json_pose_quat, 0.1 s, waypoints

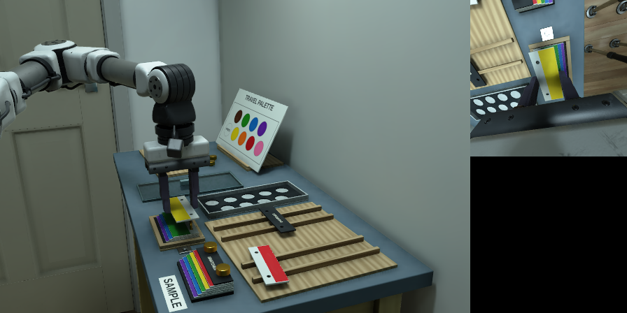R 571 34 57, 0 -1 -100, -100 -7 0, 41. Base. Camera 460 -749 407, 26 91 -31, 96 -28 -2
{"arm": {"position": [0.571, 0.034, 0.057], "rotation": [0.003, 0.732, -0.682, 0.006], "gripper": 0.041}, "base": [0.000, 0.000, 0.000]}

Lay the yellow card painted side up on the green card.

{"arm": {"position": [0.569, 0.034, 0.055], "rotation": [0.005, 0.725, -0.689, 0.002], "gripper": 0.033}, "base": [0.000, -0.001, 0.000]}
